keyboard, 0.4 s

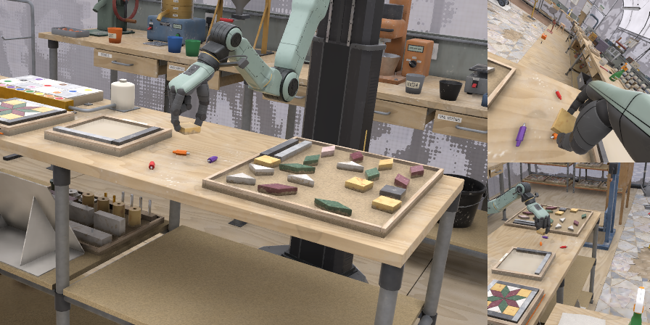R -116 442 1678, 0 100 -2, -78 -1 -63, 28, tips 19 24 148, 19 88 150, 8 54 75, -14 52 67. Base. Camera 535, 2 31 95, 100 -8 0

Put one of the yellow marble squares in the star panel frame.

> a72 f2 w16 e21 x15
